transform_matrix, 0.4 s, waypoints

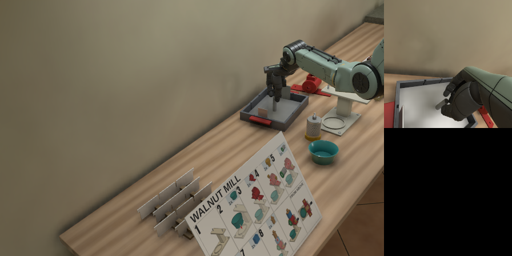R 669 -294 922, 4 1 -100, 75 -66 2, 16, tips 16 35 149, 27 75 150, 5 65 146, -13 49 80. Base. Camera -20 924 1692, 58 -61 -54, -76 -64 -9
matrix: 0.657 0.753 0.036 0.669 0.753 -0.658 0.010 -0.294 0.031 0.020 -0.999 0.922; gripper: 0.016; thumb: 0.016 0.035 0.149; index: 0.027 0.075 0.150; middle: 0.005 0.065 0.146; ring: -0.013 0.049 0.080
base: 0.000 0.000 0.000

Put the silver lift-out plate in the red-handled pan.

matrix: 0.657 0.753 0.034 0.669 0.753 -0.658 0.012 -0.294 0.032 0.017 -0.999 0.929; gripper: 0.020; middle: 0.006 0.075 0.150
